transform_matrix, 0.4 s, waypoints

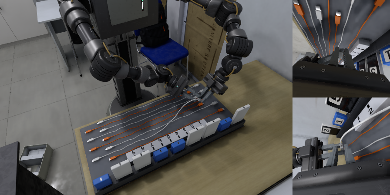R 589 120 867, 79 49 -37, -3 -57 -82, 20. L 607 151 854, -3 -57 -82, 100 -6 0, 15. Base. Camera 1014 -352 1529, -61 29 -74, 47 88 -5
right matrix: 0.609 -0.030 0.792 0.589 -0.660 -0.573 0.486 0.120 0.439 -0.819 -0.369 0.867; gripper: 0.020
left matrix: 0.046 0.998 -0.034 0.607 0.821 -0.057 -0.568 0.151 -0.569 -0.002 -0.822 0.854; gripper: 0.015
base: 0.000 0.000 0.000

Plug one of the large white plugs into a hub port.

right matrix: 0.609 -0.029 0.792 0.599 -0.660 -0.572 0.487 0.126 0.439 -0.820 -0.368 0.863
left matrix: 0.046 0.998 -0.035 0.607 0.822 -0.058 -0.566 0.150 -0.568 -0.002 -0.823 0.854; gripper: 0.000
